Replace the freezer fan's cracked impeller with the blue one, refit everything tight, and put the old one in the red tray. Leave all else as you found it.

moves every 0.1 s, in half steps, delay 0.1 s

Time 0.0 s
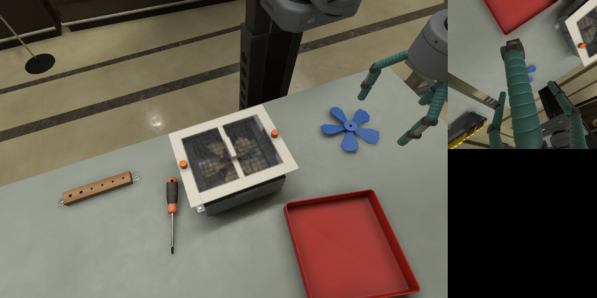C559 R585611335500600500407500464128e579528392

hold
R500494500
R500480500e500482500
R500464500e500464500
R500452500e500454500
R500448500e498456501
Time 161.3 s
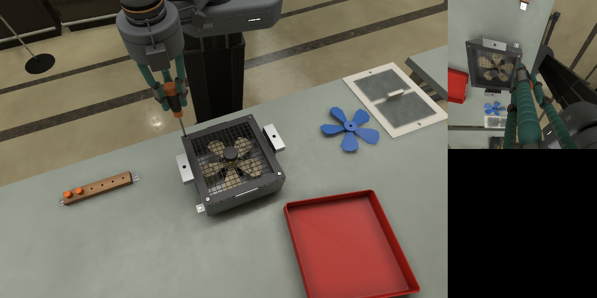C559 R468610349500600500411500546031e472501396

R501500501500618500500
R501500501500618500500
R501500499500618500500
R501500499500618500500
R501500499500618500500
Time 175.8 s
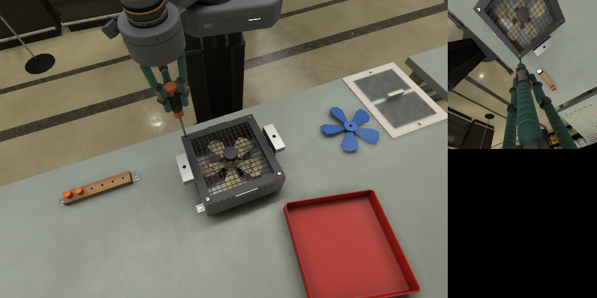C559 R469610348500600500556500417031e464502396

R497504500500472500500
hold
hold
R500500500
R499496501499508501500
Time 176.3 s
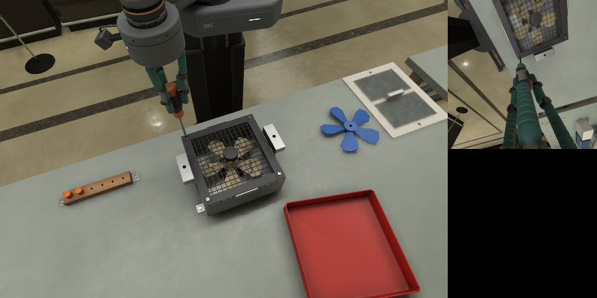C559 R468610348500600500565500424031e463502396

R499496501499548501500
R497498500499592501500
R499500499501614501500
R499500499501618501500
R497500500500618500500
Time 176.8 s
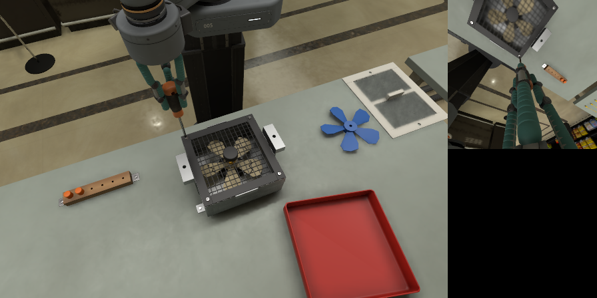C559 R468609348500600500493500400031e465502396

R497500503499618501500e504500504
R497500503500620503500
R497500500501618501500
R499500499500618500500
R500502500499618501500
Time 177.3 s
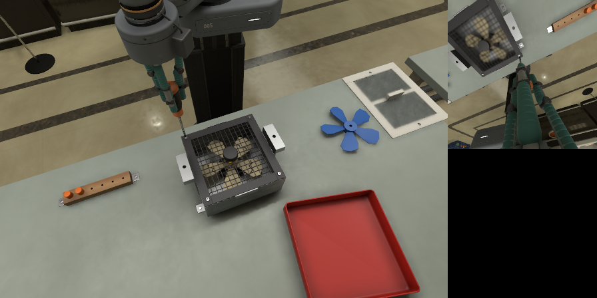C559 R468609348500600501408500461031e468502396

R500502503499618501500
R500500503499618501500
R500500500500618500500
R500502500501618501500
R501502501500620500500
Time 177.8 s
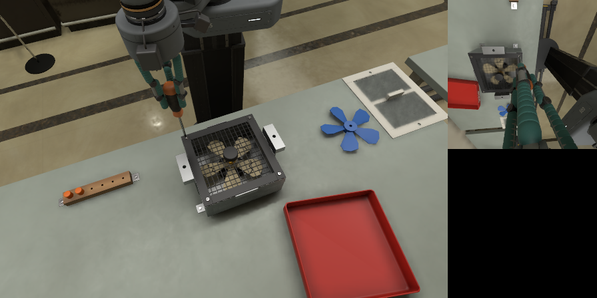C559 R468609349500600500423500564031e473501396

R501500501499618501500
R501500501501618501500
R501500499501618501500
R501500499500618500500
R500500500500618500500
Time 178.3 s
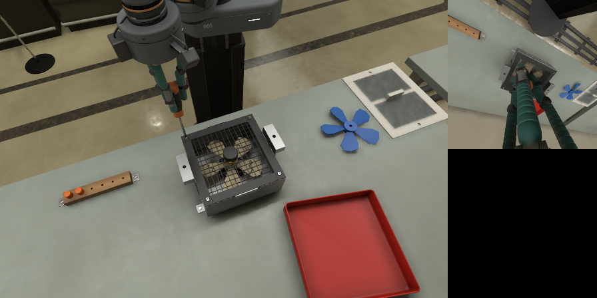C559 R468609349500600500523500597031e480501396

R500500500500618500500
R501500499500618500500
R501504499500618500500
R501506499500602503500e511500491
R500504500500520503500
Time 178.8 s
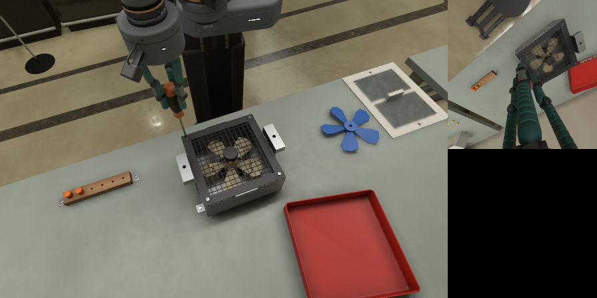C559 R469610349500600500596500528031e485501394

R497504500500432500500
R496504502501390499500
R499504501501380501500
R499504501501378501500
R499504501501378501500
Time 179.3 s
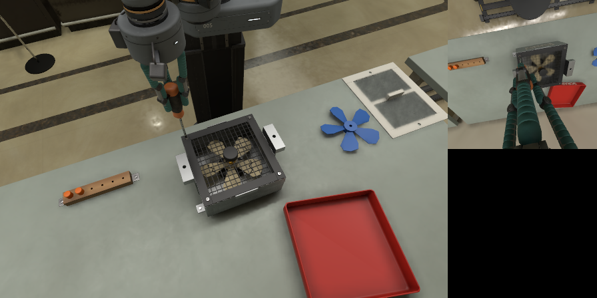C559 R469610349500600500541500591031e480501395

R496504502500378500500
R496504502500378500500
R496504502501380501500
R499504501501378501500
R497504500501378501500
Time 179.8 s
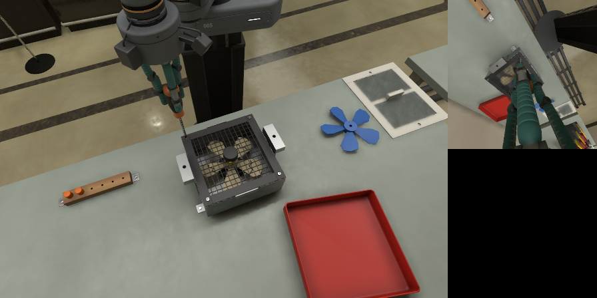C559 R468610349500600500438501578031e474501396

R497504500501378501500
R497504500501378501500
R497504500500378503500
R497504500500378503500
R497504500500380503500
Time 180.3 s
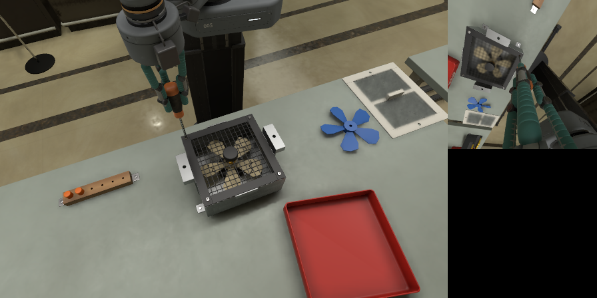C559 R468610348500600500402500480031e469501396

R497504500501380501500
R499504499501378501500
R499504499500378503500
R500504500500378503500
R500504500500378503500
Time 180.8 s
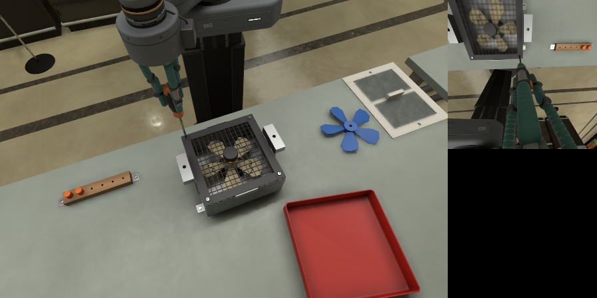C559 R468610348500600500473500404031e466502396

R500504500500378503500
R499504501500378500500
R499504501500386500500
R499504501499428501500
R500504500500472503500
